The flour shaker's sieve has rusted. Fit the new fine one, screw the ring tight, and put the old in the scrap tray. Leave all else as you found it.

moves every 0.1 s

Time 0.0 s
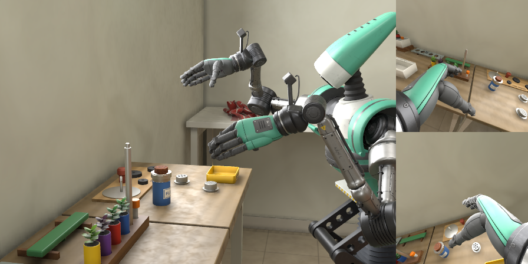C511 R497542662443555439422488562096t515488623i521606624m504606625r487607622l472604602e561568743 L519569550466566566593512536096t515512623i521394624m504394625r487393622l472396602e606611527

hold
R501495500 L501496500
R503487500500500501500e503488500 L502487500500500501500e506486497
R503477500e507478501 L502477500e510474496
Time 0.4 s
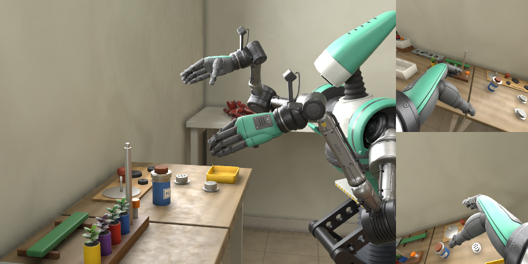C511 R497538662443555439422487562096t515488623i521606624m504606625r487607622l472604602e561567743 L519566550466566567593512536096t515512623i521394624m504394625r487393622l472396602e607609526

R503471501e509472500 L503471500e511467497
R502474501e507473499 L502474500e509468498
R499478500e507475499 L499478500e508470498
R497485499500500499500e507478501 L497484500e509475499
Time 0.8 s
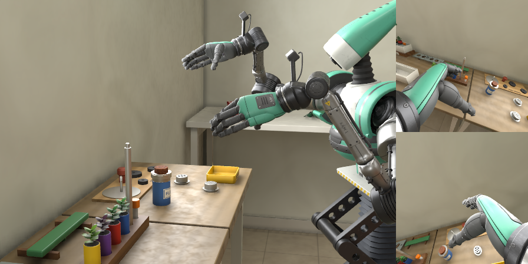C511 R498527662443555439422487562096t515488623i521606624m504606625r487607622l472604602e565555742 L519555550465566567593512536096t515512623i521394624m504394625r487393622l472396602e611596525

R496493499e506485502 L497493500500500499500e509483501
R498499500 Le506492500
L500501500
hold
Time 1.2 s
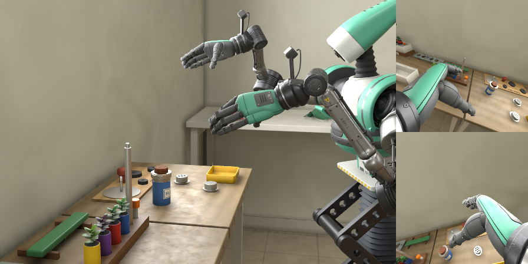C511 R497527662443555439422488562096t515488623i521606624m504606625r487607622l472604602e566552743 L519554550466566567593512536096t515512623i521394624m504394625r487393622l472396602e613591525

R499498500
hold
B500501496
B502505486
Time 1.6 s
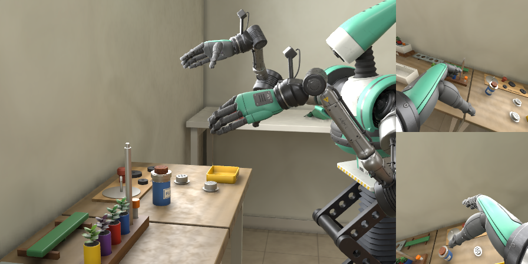C511 R497527662443555439423488562096t515488623i521606624m504606625r487607622l472604602e566552743 L518554550466566567593512535096t515512623i521394624m504394625r487393622l472396602e613591525

B504510471
B507514457
B509518445
B510521435
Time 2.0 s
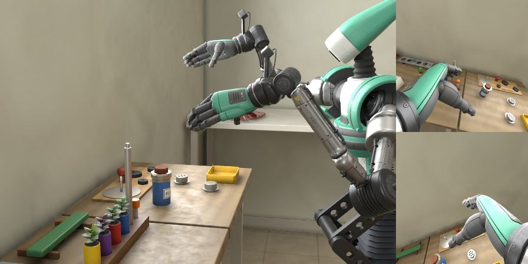C511 R499527674435555447431488572096t515488623i521606624m504606625r487607622l472604602e576552745 L505554560475566571597512523096t515512623i521394624m504394625r487393622l472396602e598591523

B511523428
B512524423
B513525422
B512524424
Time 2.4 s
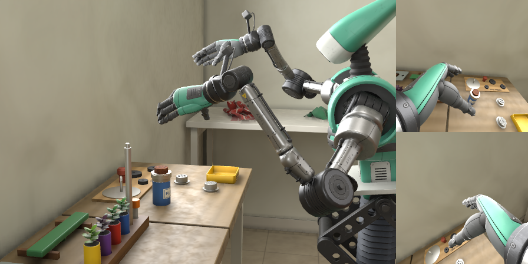C511 R505527694425555463449488585096t515488623i521606624m504606625r487607622l472604602e595552746 L486554581491566574599512501096t515512623i521394624m504394625r487393622l472396602e569591524

B511523430
B510520437
B508517447
B506513460
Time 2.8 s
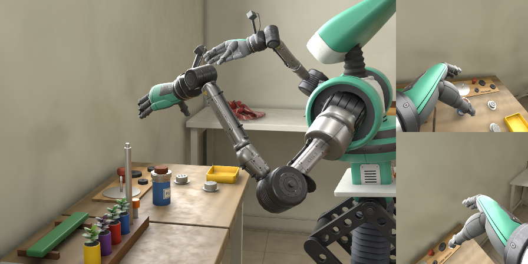C511 R512527708420555476464488592096t515488623i521606624m504606625r487607622l472604602e612552743 L474554600504566575598512484096t515512623i521394624m504394625r487393622l472396602e545591530

B503508475
L501499500 B502503489
hold
hold
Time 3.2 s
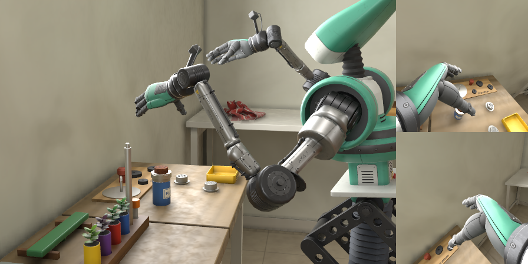C511 R514527710419555479467488594096t515488623i521606624m504606625r487607622l472604602e616552742 L473554604506566574597512481096t515512623i521394624m504394625r487393622l472396602e539591533

hold
hold
hold
R496508492500498501500t500505501i500495501m500495500r500495500l500497502 L499505501497510500500
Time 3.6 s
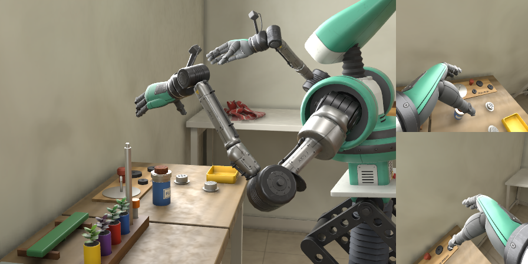C511 R514527710419555478467488593096t515488623i521605624m504606625r487607622l472604602e616552742 L473554604507567574597512480096t515512623i521394624m504394625r487393622l472396602e539591533

R491518483499496501500 L497510504494520501500
R485530473498492501500i500495501m500495500r500495500l500497502 L495514506491531502500
R481536466497490502500t500503501i500499500m500499500r500496500l500497502 L494516507490539504500
R480540463497488503500t500509502i500496501m500499500 L494516507490543506500e468477529
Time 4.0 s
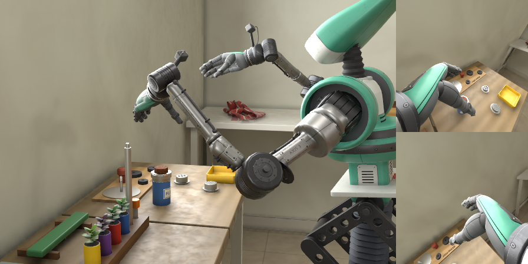C511 R507539698421552468456489589092t515494625i521600625m504601625r488600622l472600605e613557741 L472561606535576554577510436096t515512623i521394624m504394625r487393622l472396602e532585537

R480540462496486503500t500502500i500498500m500498500 L496515508491544508500
R480540462496485503500t500504500i500498500 L498514509492545510500e471470534
R480540462495485504500t500510501i500495501m500496500 L499513509493545512500e476462527
R480540463495484504500t500498500i500501500m500499500 L500512507495544513500e480459524
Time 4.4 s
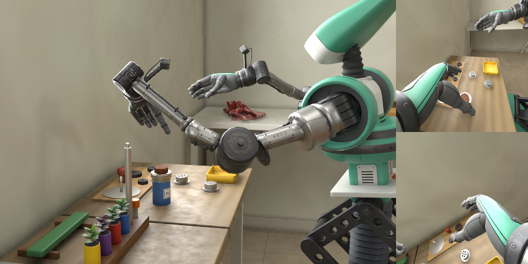C511 R499556681427546448439492579079t515503626i521595626m504598625r488599622l472599605e609567739 L472567608547587517521507403096t515512623i521394624m504394625r487393622l472396602e520573550

R480540463495484503500t500495499 L500512506497543513500e485462525
R482535468496485502500i500503499 L500511506499538512500e489464520
R484530472496487502500 L500510505500533510500e493464515
R485527475496489502500 L501509504501530509500e497463511
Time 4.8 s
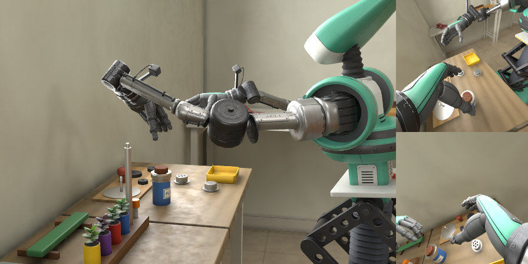C511 R492570667439540432424494565088t515495624i521598625m504598625r488599622l472599605e605576735 L471571609535593493468505405096t515512623i521394624m504394625r487393622l472396602e515557559

R486527474496489501500 L501509504503530509500e498464514
R486527475496489501500 L501511503504530509500e500468515
R485528475496489501500 L501511503504530509500e500472517
R484529474496489501500 L501512503505532508500e503473520
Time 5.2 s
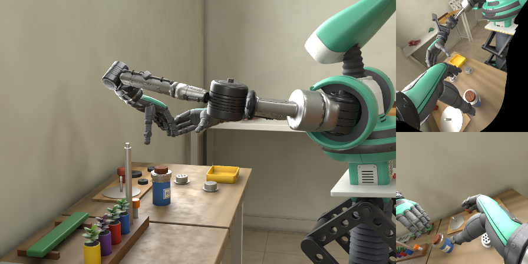C511 R486581656450535421415496552088t515495624i521598625m504598625r488599622l472599605e601581730 L471576610519597487431504428096t515512623i521394624m504394625r487393622l472396602e515544565

R484529472496490501500 L501512503506533508500e502474522
R483531470496489500500 L500513502507535508500e503477522
R481536465496488500500e487500489 L501516502509539507500e504482523
R480538463496488500500e472496475 L500518501510540506500e503490518
